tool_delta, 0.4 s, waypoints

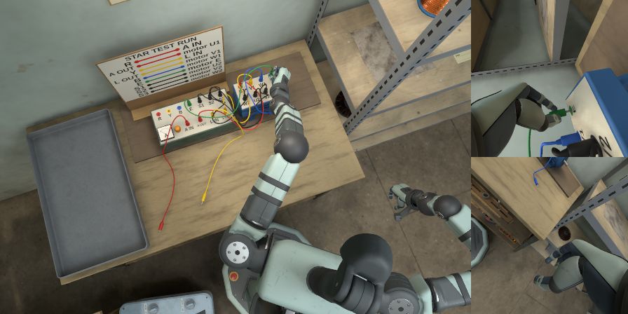R 550 1296 155, 7 94 -32, -22 33 92, 17, tips 13 18 104, 13 60 105, 5 36 63, -8 34 56. L 137 1263 627, -45 67 59, -66 20 -73, 2, tips 10 -28 104, 14 -46 106, 6 -38 53, -9 -36 47. Base. Camera 2268, 0 97 24, 100 0 0

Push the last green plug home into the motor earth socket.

R500500500500500500501t500500500i500500500m501500500r500500500 L502502502500500500498t504489497i501510496m500500500r500500500 B500500500
